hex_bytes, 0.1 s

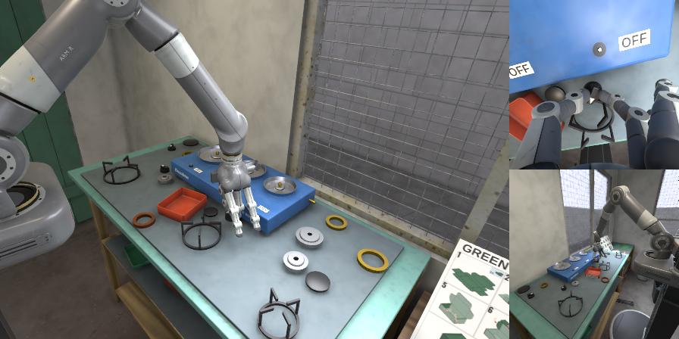R -47 576 775, 1 100 -1, 50 -1 -87, 13, tips 0 -19 175, 30 110 169, 0 18 178, -30 112 167. Base. Camera 1515, 2 48 88, 100 -5 0

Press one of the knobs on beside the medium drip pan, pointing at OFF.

8197CC787801809724FFB8008008008008008008008008008007E6813800800800
